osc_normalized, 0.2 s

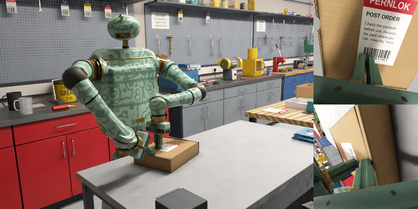R 381 -111 77, -15 81 -57, 11 -56 -82, 0. L 343 -44 76, 3 -4 -100, 98 19 2, 5. Base. Camera 1314 -855 525, -75 63 -19, 65 76 -4

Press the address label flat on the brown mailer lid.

[0.000, 0.000, 0.000, 0.000, 0.000, 0.000, 1.00, 0.009, -0.037, 0.000, 0.000, 0.000, 0.000, 0.86, 0.000, 0.000, 0.000]
